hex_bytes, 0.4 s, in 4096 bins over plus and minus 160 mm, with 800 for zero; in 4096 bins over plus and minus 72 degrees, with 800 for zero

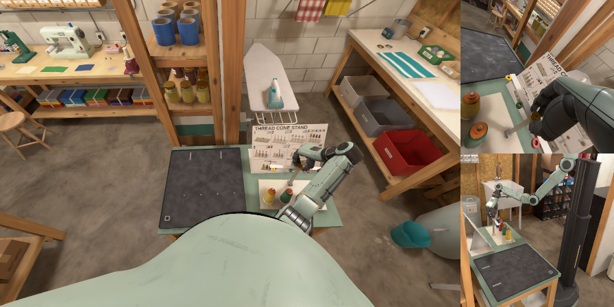R 346 762 473, 0 100 0, -53 0 85, 19, tips 17 36 148, 30 73 150, 7 74 149, -13 49 72. Base. Head 12 54. Camera 1806, 0 81 58, 100 0 0

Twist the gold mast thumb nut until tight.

8048027F28027FFBBDF958008008008008008008008008007FF80B7E0800800800800800
